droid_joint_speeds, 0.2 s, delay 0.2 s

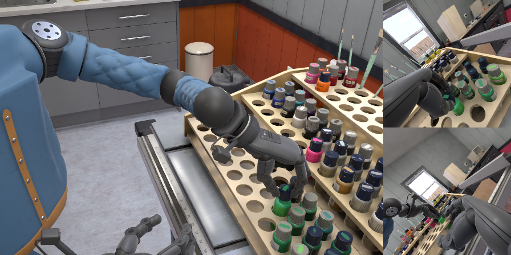R joints 18 18 -41 116 -162 21 -86, 472 55 1020, 11 99 0, 99 -11 5, 46, tips 17 16 123, 26 78 124, 6 79 124, -15 79 121. L joints 66 34 -54 101 22 -96 67, 628 233 1021, 19 6 -98, -90 -38 -20, 16, tips 17 -31 123, 25 -64 124, 6 -63 124, -14 -43 56. Torso joints 366. Camera 695 -333 1510, -36 76 -54, 91 42 0

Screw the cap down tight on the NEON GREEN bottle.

[0.00, 0.00, 0.00, 0.00, 0.00, 0.00, 0.00, 0.51, 0.000, 0.000, 0.000, 0.000, 0.000, 0.000, 0.000, 0.000, 0.000, 0.000, 0.000, 0.000, 0.03, -0.04, 0.04, -0.09, 0.10, -0.04, -0.05, 0.99, 0.000, 0.000, 0.000, 0.000, 0.000, 0.000, 0.000, 0.000, 0.000, 0.000, 0.000, 0.000, 0.000]
